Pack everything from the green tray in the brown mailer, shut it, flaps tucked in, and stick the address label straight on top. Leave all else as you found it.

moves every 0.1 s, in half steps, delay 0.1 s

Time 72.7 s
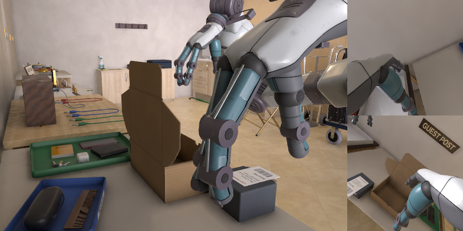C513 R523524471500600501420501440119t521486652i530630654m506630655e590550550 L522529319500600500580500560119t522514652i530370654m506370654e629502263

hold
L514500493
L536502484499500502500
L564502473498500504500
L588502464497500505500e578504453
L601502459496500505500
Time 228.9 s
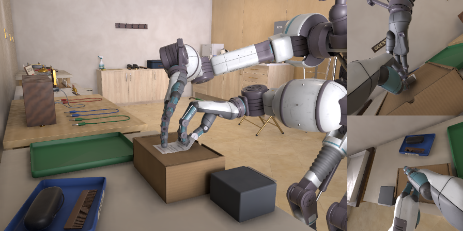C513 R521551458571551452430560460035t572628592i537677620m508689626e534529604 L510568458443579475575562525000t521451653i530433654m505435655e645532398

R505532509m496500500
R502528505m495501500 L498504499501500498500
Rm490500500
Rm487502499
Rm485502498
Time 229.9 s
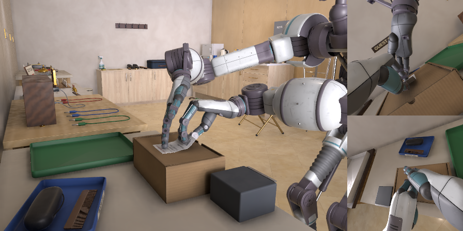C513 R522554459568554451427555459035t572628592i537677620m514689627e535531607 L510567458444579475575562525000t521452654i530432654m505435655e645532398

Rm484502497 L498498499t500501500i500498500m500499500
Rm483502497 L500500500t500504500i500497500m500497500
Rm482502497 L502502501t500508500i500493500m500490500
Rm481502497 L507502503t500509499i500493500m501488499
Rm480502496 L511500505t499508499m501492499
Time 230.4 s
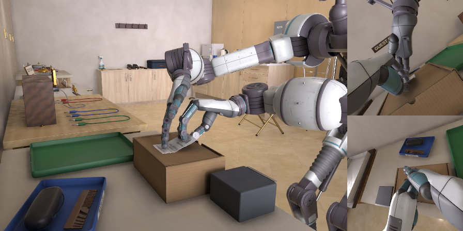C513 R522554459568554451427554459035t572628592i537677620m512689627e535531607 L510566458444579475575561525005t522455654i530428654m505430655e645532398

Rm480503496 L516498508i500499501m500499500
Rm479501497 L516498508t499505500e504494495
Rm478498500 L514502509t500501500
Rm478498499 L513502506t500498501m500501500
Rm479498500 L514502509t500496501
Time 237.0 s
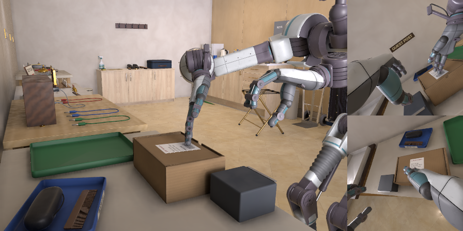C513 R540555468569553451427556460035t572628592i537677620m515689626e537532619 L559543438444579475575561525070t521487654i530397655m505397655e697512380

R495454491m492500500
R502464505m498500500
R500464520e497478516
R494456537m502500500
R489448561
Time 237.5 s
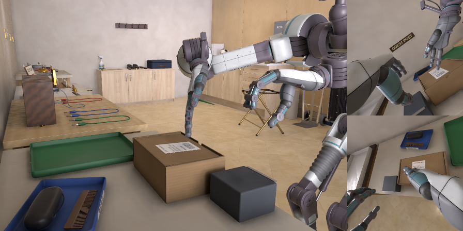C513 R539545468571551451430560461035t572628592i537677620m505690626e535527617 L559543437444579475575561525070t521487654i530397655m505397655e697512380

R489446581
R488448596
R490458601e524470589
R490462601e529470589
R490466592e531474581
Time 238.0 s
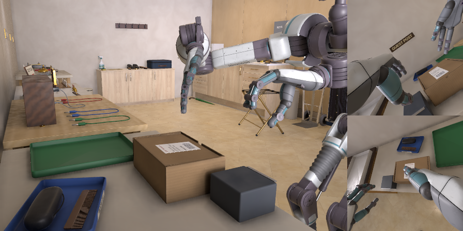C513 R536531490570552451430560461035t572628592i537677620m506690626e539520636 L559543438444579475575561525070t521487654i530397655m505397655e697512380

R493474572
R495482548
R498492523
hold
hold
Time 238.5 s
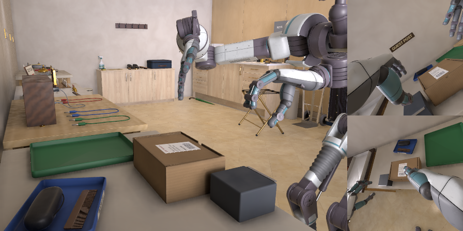C513 R535525507570551451430560461035t572628592i537677620m506690626e545515651 L559543438444579475575561525070t521487654i530397655m505397655e697512380

hold
hold
hold
L502498501
L504498502
hold
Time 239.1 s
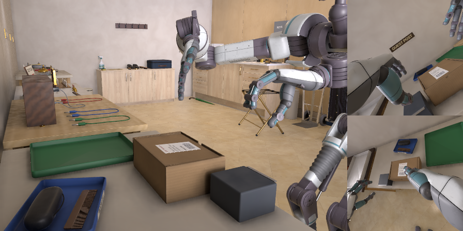C513 R535525507571551452430560461035t572628592i537677620m506690626e545515651 L559543438444579475575561525070t521487654i530397655m505397655e697511380

hold
hold
hold
hold
hold
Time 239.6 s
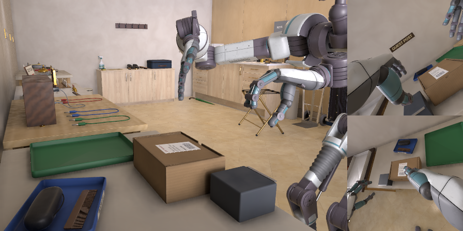C513 R535525507571551452430560461035t572628592i537677620m506690626e545515651 L560542438444579475575561525070t521487654i530397655m505397655e697511380

hold
hold
hold
hold
hold
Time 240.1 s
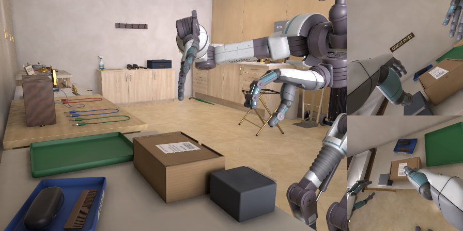C513 R535525507571551452430560461035t572628592i537677620m506690626e545515651 L560542438444579475575561525070t521487654i530397655m505397655e697511380

done
